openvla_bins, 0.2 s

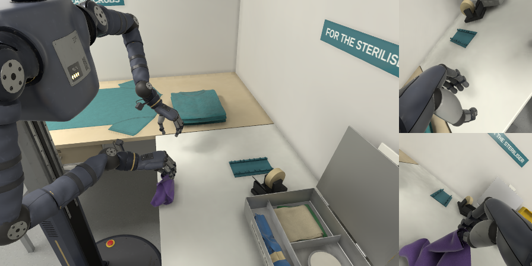R -104 139 950, 51 64 58, 82 -56 -11, 0, tips 15 36 126, 21 51 126, 4 50 127, -12 47 122, -27 49 110. L -131 -1 1184, 1 83 56, -98 -11 19, 45, tips 15 -17 124, 21 -77 125, 4 -76 125, -12 -77 121, -28 -80 109. Base. Camera 1611, -1 -83 -56

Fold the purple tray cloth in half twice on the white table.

142 127 130 127 126 134 0 128 128 128 128 128 128 128 128 128 128 128 128 128 128 128 128 128 128 128 128 128 118 128 128 128 128 128 128 128 128 128 128 128 128 128 128 128 128 128 128
